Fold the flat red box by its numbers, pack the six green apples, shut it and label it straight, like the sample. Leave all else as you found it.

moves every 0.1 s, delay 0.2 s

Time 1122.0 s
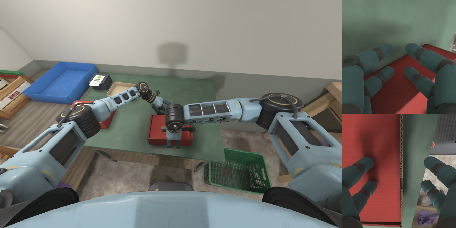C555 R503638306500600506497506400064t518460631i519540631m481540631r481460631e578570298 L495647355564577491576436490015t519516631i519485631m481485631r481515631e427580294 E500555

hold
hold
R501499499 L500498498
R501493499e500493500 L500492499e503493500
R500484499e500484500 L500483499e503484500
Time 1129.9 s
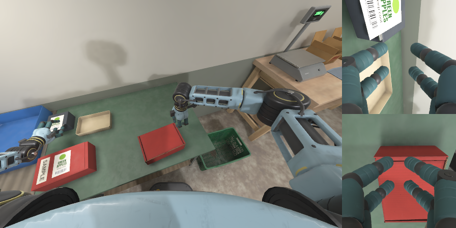C555 R511638330500600500541500409013t519485631i519515631m481515631r481485631e580566299 L330648324473545585487411544029t519522632i519477632m481477632r481522631e374563239 E500555

L493519497503497501500
hold
hold
hold
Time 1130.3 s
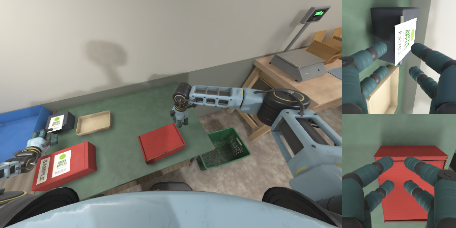C555 R511638331500600500541500409013t519485631i519515631m481515631r481485631e580566299 L323655318467543584484410540030t519523632i519477632m481477632r481523631e376571241 E500555

L502499499
hold
L499502503500501500500t500496499i500505499m500505499r500496499
L495507511t500492498i500512497m500511497r500489497
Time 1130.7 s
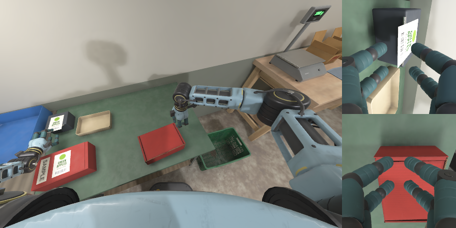C555 R511638330500600500541500409013t519485631i519515631m481515631r481485631e579566299 L323656318467542584484409539030t519523632i519477632m481477632r481523631e376571241 E500555

L492510515500502500500t500497499i500504499m500503499r500497499
L492509516t500494498i500509497m500509497r500492497
L494506514t500500501i500500501m500500501r500501501
L496502511t500496499i500507498m500507498r500494498
